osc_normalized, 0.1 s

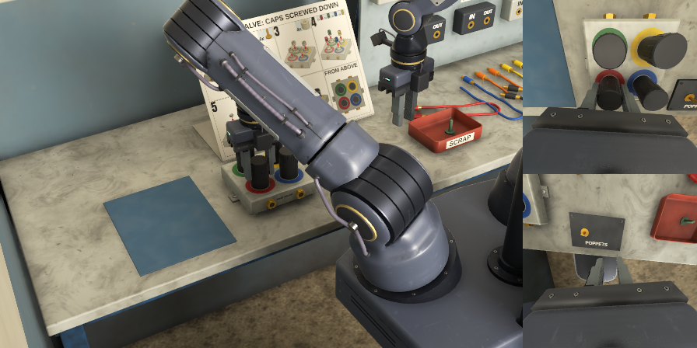R 399 -118 154, 0 0 -100, 15 -99 0, 24. L 492 175 76, 1 0 -100, -13 -99 0, 39. Base. Camera -526 679 860, 73 -37 -57, -48 -88 -5

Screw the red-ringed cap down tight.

[0.000, 0.000, 0.000, 0.000, 0.000, 0.000, 0.57, 0.000, 0.000, 0.000, 0.000, 0.000, 0.000, 0.48, 0.000, 0.000, 0.000]
